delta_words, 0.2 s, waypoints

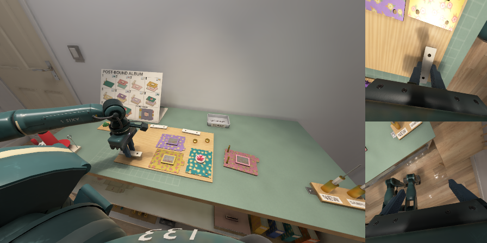R 459 202 -29, 0 100 0, 87 0 -49, 110. L -226 414 347, 0 100 0, -16 0 -99, 23. Base. Head 29 36. Camera 453, 0 59 81, 100 0 0

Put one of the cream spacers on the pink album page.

R right 0 L right 19 up 28 away 1 ccw 4 close 23 B500500500
